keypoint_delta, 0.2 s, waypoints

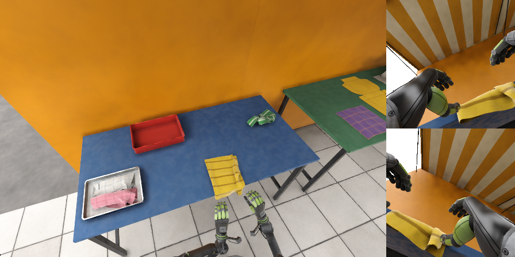R 307 1104 436, -55 -12 83, 5 -99 -11, 61, tips 15 9 125, 21 85 125, 4 85 125, -13 85 122, -27 86 109. L 155 1101 381, -3 -13 99, -3 99 12, 47, tips 15 -16 125, 21 -78 126, 4 -78 125, -13 -78 122, -28 -80 110. Base. Camera 1909, -1 74 67, 100 2 0

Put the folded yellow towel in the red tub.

R497532502496480502502474485t500498500i500502500m500502500r500502500l500501500 L499530503502480503507474488t500501500i500499500m500499500r500499500l500499500 B500500500
